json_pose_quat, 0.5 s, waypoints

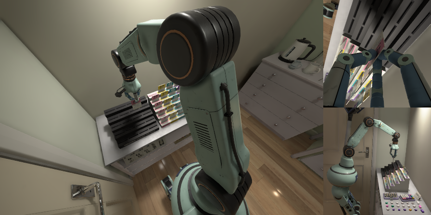R 489 101 1053, -1 1 -100, 100 0 -1, 0, tips 0 -10 146, 6 4 145, -6 4 145. Base. Head -29 52. Camera 38 174 1525, 54 -30 -79, -48 -88 0
{"arm": {"position": [0.489, 0.101, 1.053], "rotation": [0.005, -0.706, -0.708, 0.000], "gripper": 0.000, "thumb": [0.000, -0.010, 0.146], "index": [0.006, 0.004, 0.145], "middle": [-0.006, 0.004, 0.145]}, "base": [0.000, 0.000, 0.000], "head": [-0.503, 0.904]}

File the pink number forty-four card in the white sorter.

{"arm": {"position": [0.556, -0.013, 1.086], "rotation": [0.009, -0.706, -0.708, 0.009], "thumb": [0.000, -0.003, 0.142], "index": [-0.002, -0.001, 0.140], "middle": [0.002, -0.001, 0.140]}, "head": [-0.502, 0.904]}
